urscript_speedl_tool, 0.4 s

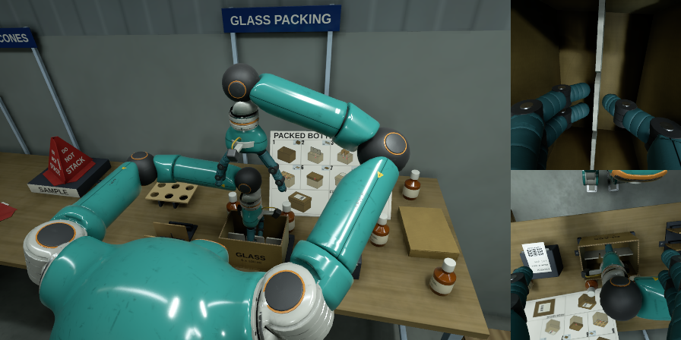R -42 458 615, 0 100 0, -96 0 29, 126, tips 0 -75 146, 12 74 147, -12 74 147. L -49 759 729, 2 100 7, -23 7 -97, 12, tips 0 15 145, 12 -14 147, -12 -14 147. Base. Camera 1681, -4 57 82, 100 6 0

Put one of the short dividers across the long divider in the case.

speedl(in_tool([0.000, 0.000, 0.000, 0.00, 0.00, 0.00]), a=5) # right
rq_move(0) # right
set_thumb([0.000, 0.000, 0.000]) # right
set_index([0.000, 0.000, 0.000]) # right
set_middle([0.000, 0.000, 0.000]) # right
speedl(in_tool([0.000, -0.002, -0.032, 0.00, 0.00, 0.00]), a=5) # left
rq_move(230) # left
set_thumb([0.000, 0.000, 0.000]) # left
set_index([0.000, 0.000, 0.000]) # left
set_middle([0.000, 0.000, 0.000]) # left
set_base([0.000, 0.000, 0.000])
